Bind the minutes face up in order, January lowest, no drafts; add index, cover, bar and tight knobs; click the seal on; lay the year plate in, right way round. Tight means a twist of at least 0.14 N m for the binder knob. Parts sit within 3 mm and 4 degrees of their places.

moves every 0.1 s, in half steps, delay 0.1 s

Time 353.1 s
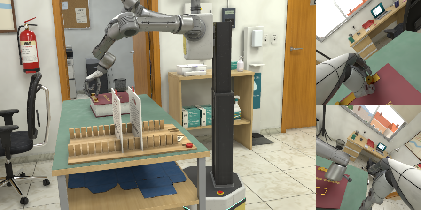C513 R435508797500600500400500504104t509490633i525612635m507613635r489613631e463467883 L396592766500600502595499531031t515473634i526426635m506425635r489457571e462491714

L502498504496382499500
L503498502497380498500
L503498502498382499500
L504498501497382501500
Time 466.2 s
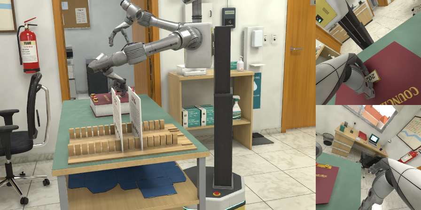C513 R436521819500600500402500520104t509490633i525612635m507613635r489613631e478480899 L436596758489599497406489468011t517468623i518429624m507452570r489455562e471528695

L499502502506500485500t500497499i501503499
Lt500499500i500499500
Lt500501500
Li500499500
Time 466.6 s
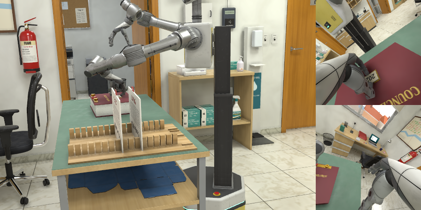C513 R436521819500600500402500520104t509490633i525612635m507613635r489613631e478480899 L435596758500600501405500468011t517468623i518429624m507452570r489455562e470530697

Lt500502500i500498500
Lt500502500
Lt499505500i499495500m500500501
Lt499509500i499492500m500501505r500501504
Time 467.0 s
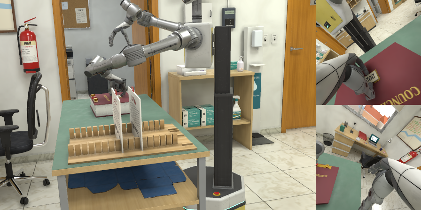C513 R436521819500600500402500520104t509490633i525612635m507613635r489613631e478480899 L436596758499600501405500468015t516470623i518427624m507452570r489455562e470530697

Lt499507499i499494500m500500507r500501506
Li499498500m500500507r500501506
Lm500500505r500501505
Lm500500503
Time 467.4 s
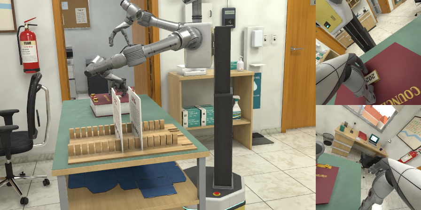C513 R436521819500600500402500520104t509490633i525612635m507613635r489613631e478480899 L436596758499600501405500468025t515478622i517421624m507453577r489456568e470530697

L504478501t500503500i500497500m500500502r500500502
L504442501498500499500t499507503i500493503r500500501
L502412501t498509506i500490506
L502396501t498509507i500492507
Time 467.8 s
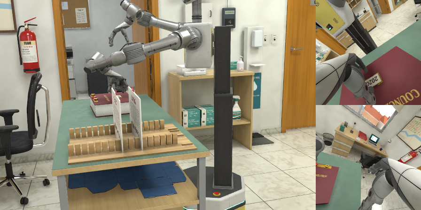C513 R436521819500600500402500520104t509490633i525612635m507613635r489613631e478480899 L436588758500600500405500468032t514482624i517416626m507453580r489456571e470528696

L503406502t499505504
L503430502
L502460501t500502500
L502482501t500499500
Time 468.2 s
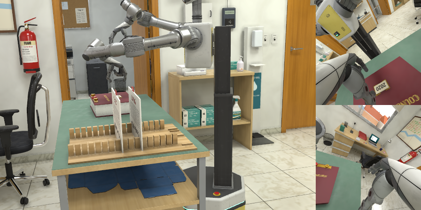C513 R436521819500600500402500520104t509490633i525612635m507613635r489613631e478480899 L436571758500600500405500468041t513489629i517410631m507453580r489457571e469519695

Lt500500501
hold
hold
hold
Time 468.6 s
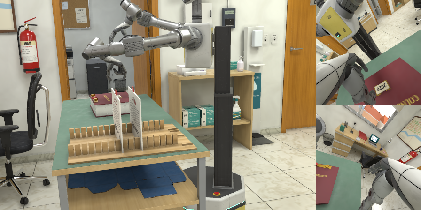C513 R436521819500600500402500520104t509490633i525612635m507613635r489613631e478480899 L436570758500600500405500468041t513489630i517410631m507453580r489457571e469518695

hold
hold
L503498502
hold
